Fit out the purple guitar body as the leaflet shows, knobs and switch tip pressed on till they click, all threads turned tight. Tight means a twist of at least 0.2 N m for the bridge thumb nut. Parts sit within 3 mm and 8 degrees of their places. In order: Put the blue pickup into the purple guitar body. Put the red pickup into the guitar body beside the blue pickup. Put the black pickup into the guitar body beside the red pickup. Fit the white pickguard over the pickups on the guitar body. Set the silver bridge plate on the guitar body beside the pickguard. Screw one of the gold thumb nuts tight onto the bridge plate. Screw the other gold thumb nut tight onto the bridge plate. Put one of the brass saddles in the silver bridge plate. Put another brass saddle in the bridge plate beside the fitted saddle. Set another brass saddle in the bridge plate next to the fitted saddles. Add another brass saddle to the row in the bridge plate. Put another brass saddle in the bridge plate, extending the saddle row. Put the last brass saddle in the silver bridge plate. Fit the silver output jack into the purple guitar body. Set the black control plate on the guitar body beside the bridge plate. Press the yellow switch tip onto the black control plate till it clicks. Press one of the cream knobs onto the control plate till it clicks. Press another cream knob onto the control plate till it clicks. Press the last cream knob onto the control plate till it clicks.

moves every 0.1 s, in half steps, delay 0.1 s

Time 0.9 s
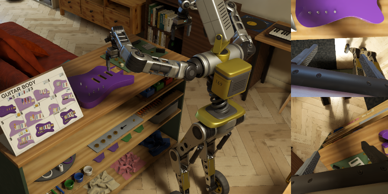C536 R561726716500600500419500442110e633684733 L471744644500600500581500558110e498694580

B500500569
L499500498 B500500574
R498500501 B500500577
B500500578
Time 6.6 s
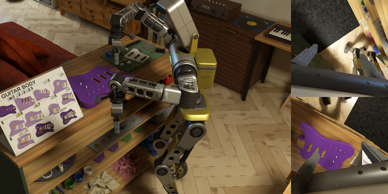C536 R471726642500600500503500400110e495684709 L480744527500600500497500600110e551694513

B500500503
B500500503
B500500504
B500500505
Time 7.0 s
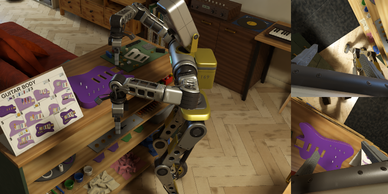C536 R471726641500600500504500400110e494684708 L481744526500600500496500600110e552694513

B500500505
B500500505
B500500506
B500500506
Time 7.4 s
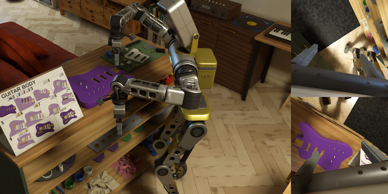C536 R471726640500600500505500400110e493684707 L483744525500600500495500600110e554694513

B500500506
B500500507
B500500508
B500500508
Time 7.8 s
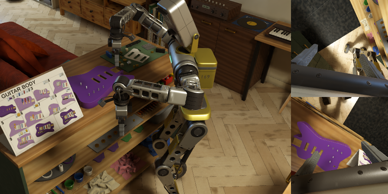C536 R471726638500600500507500400110e492684706 L485744523500600500493500600110e556694512

B500500508
B500500508
B500500508
B500500509
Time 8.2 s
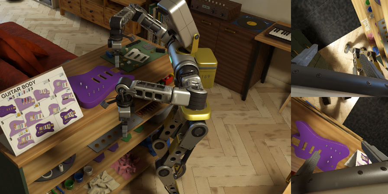C536 R471726635500600500510500400110e490684704 L488744521500600500490500600110e559694512

B500500509
B500500509
B500500509
B500500509
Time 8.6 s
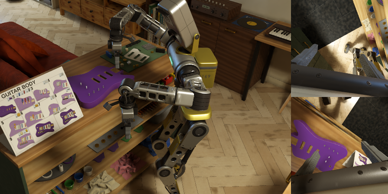C536 R471726632500600500512500401110e488684701 L491744519500600500487500599110e563694512

B500500508
B500500508
B500500508
B500500509
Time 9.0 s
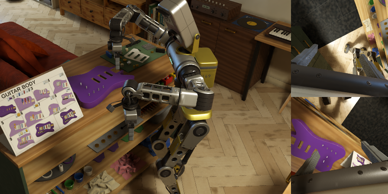C536 R471726630500600500515500401110e487684699 L494744517500600500485500599110e566694511

B500500509
B500500508
B500500507
B500500507
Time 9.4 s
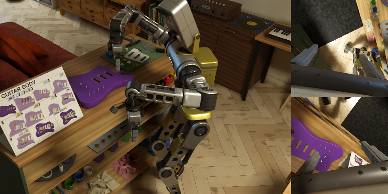C536 R471726627500600500517500402110e485684697 L497744515500600500482500598110e569694511

B500500507
B500500507
B500500506
B500500505
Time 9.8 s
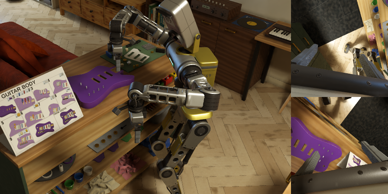C536 R472726625500600500520500402110e484684695 L500744513500600500480500598110e572694511

B500500505
B500500505
B500500504
B500500504
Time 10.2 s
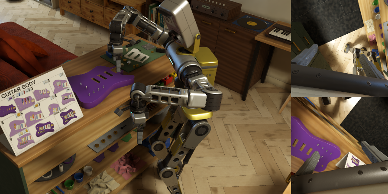C536 R472726623500600500521500402110e483684694 L502744512500600500478500598110e574694511

B500500503
B500500503
hold
hold
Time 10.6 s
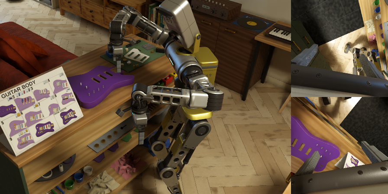C536 R472726622500600500522500402110e482684693 L503744511500600500477500597110e575694511

B500500501
B500500502
B500500506
B500500510
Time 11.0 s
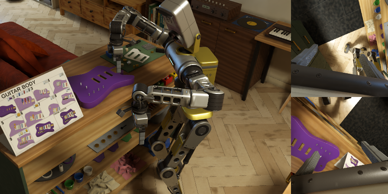C536 R472726622500600500523500403110e482684692 L504744511500600500477500597110e576694511

B500500508
hold
hold
hold
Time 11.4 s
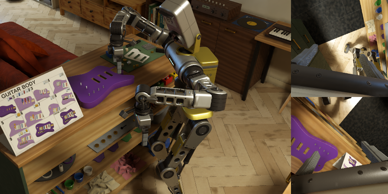C536 R472726620500600500525500403110e481684690 L506744510500600500475500597110e578694511

E489501
E467503
E436506
E405509
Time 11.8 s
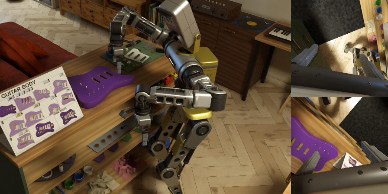C536 R472726620500600500524500403110e481684691 L506744510500600500475500597110e578694511

E378511
E359513
E348514
E347514
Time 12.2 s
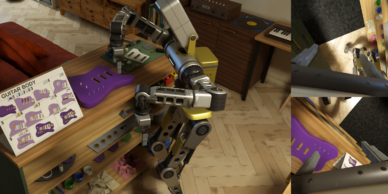C536 R472726620500600500524500403110e481684691 L506744510500600500475500597110e578694511

E356513
E373511
E399509
E432506
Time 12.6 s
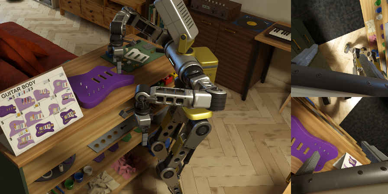C536 R472726620500600500524500403110e481684691 L506744510500600500475500597110e578694511

hold
L502500499
hold
hold
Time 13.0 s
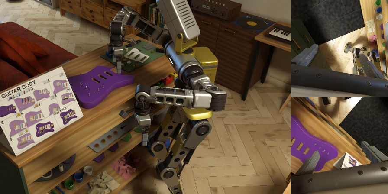C536 R472726620500600500524500403110e481684691 L506744510500600500475500597110e578694511

L499500501
hold
hold
R498506515500504500496 L501500499
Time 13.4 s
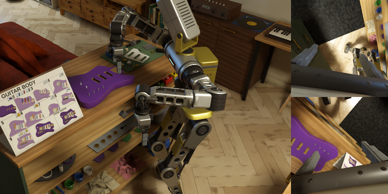C536 R472726620500600500524500403110e481684691 L506744510500600500475500597110e578694511

R494512535500508500487
R490520558500512500500 L499500501
R486526574500516500489
R482532588500520500500
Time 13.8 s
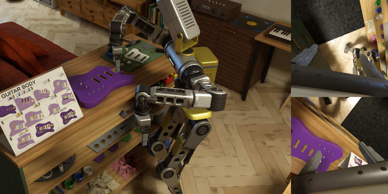C536 R471730629500600500518500402086e481686698 L506744510500600500475500597110e578694511

R479534594500522500488e515522586 L501500499
R474534593501522499500e521522583
R467534592500522500489
R465534593500522500500
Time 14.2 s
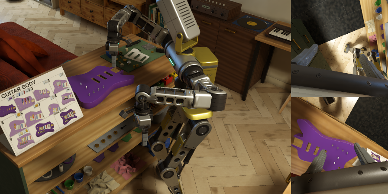C536 R465737650500600500501500400063e484691717 L506744510500600500475500597110e578694511

R466534594501522499489
R472534598501524499500 L499500501
R480534598501524501490 L499500501
R485534600501522501500e547532565
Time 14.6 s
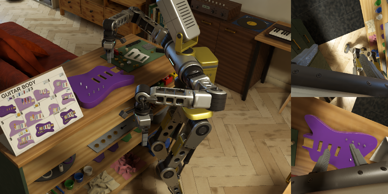C536 R458745671500600499483500401042e490699733 L506744510500600500475500597110e578694511

R487534600500522500494e551530559
R493534597500522500500 L501500499
R497534599501522499495
R500534599501522499500
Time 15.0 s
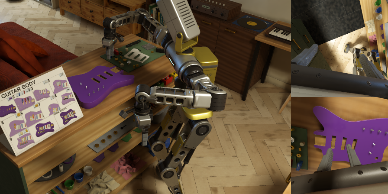C536 R456753693500600499467499406031e501707746 L506744510500600500475500597110e578694511

R500536599501522501500
R496536600501522501500 L499500501
R490534600500524500500
R485534597500522500500 L500500500
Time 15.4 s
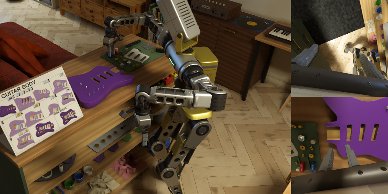C536 R456761715500600499451500413031e513715755 L506744510500600500475500597110e578694511

R482536597501522499500
R482536597501522499500
R483534598501522501500
R485534600501522501500
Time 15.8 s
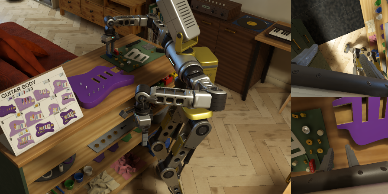C536 R452768737501600499437500423031e519719758 L506744510500600500475500597110e578694511

R483534598501522501500
R480536598500522500500
R481534595500522500500
R482532588501522501500
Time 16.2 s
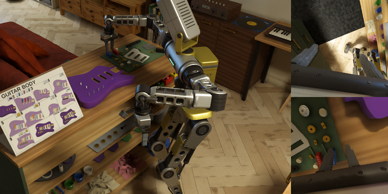C536 R448776759501600499424500435031e520720759 L506744510500600500475500597110e578694511

R486528580501518501500
R488520562501514501500
R491514541501510501500e478492490 Le500502500
R495508518
